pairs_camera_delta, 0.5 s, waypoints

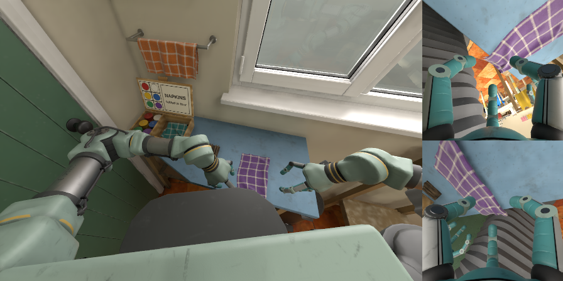R 296 165 548, -46 42 78, 11 90 -42, 63, tips 0 -40 147, 34 20 147, -34 20 147. L 69 164 548, 46 58 67, 38 -81 45, 64, tips 0 40 146, 34 -20 147, -35 -20 146. Base. Head -6 52. Camera 622, 0 -62 -79

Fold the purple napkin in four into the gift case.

R: position x=-48 y=+76 z=-10 rotation rx=+8.7 ry=-13.6 rz=+13.6 grip=+1 thumb thumb_x=+0 thumb_y=+0 thumb_z=+0 index index_x=-1 index_y=+0 index_z=+0 middle middle_x=+1 middle_y=+0 middle_z=+0 | L: position x=+18 y=+49 z=+25 rotation rx=+3.7 ry=+26.0 rz=-4.4 grip=+1 thumb thumb_x=+0 thumb_y=+0 thumb_z=+0 index index_x=+0 index_y=+0 index_z=+0 middle middle_x=+0 middle_y=+0 middle_z=+0 | base forward=+0 left=+0 turn_left=+0.0
